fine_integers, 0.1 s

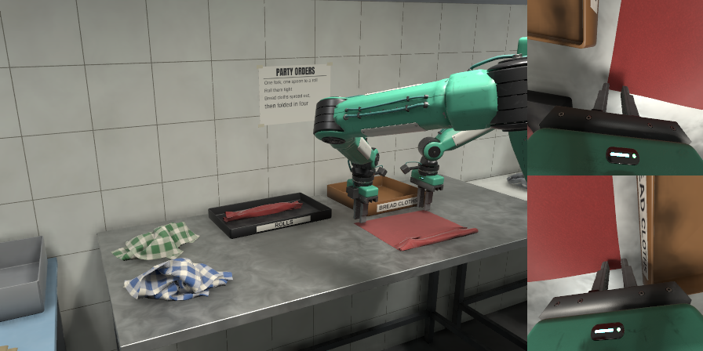R 631 -172 25, 6 0 -100, 100 -8 6, 23. L 658 97 26, 7 -1 -100, -99 8 -7, 23. Base. Camera -411 1031 567, 85 -46 -27, -48 -88 -3
63133,-17243,2470,22726,21032,637,2295,65764,9658,2638,-20967,22763,-915,2303,0,0,0

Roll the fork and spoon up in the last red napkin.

63408,-17573,1399,22776,21081,458,2295,66176,9358,1467,-21011,22844,-790,2303,-3,3,-2
